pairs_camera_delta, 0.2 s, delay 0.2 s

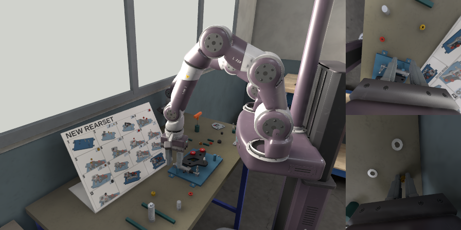R -25 66 1389, -8 89 45, -82 -31 48, 15. L 6 189 883, 0 91 40, -91 -17 39, 35. Base. Camera 623, 0 -92 -39

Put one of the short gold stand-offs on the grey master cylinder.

R: position x=+0 y=+0 z=+0 grip=-15 | L: position x=-60 y=+28 z=-73 rotation rx=-0.6 ry=-36.9 rz=-15.6 | base forward=+0 left=+0 turn_left=+0.0
